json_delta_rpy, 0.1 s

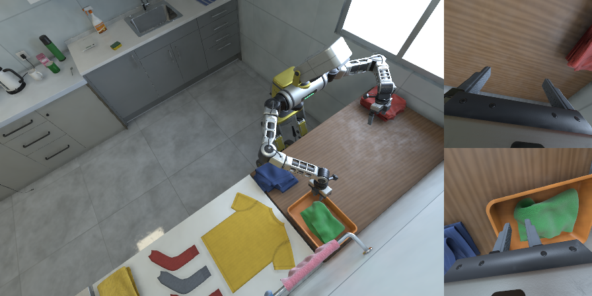R 550 -290 99, 21 -4 -98, 98 3 21, 29. L 409 290 201, 26 1 -97, -1 100 0, 109. Base. Camera 662 -808 1345, -49 17 -86, 54 83 -14

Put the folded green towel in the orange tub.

{"right": {"position": {"x": 1.8, "y": 0.0, "z": -4.2}, "rotation": {"roll": 0.4, "pitch": 0.1, "yaw": -2.3}}}
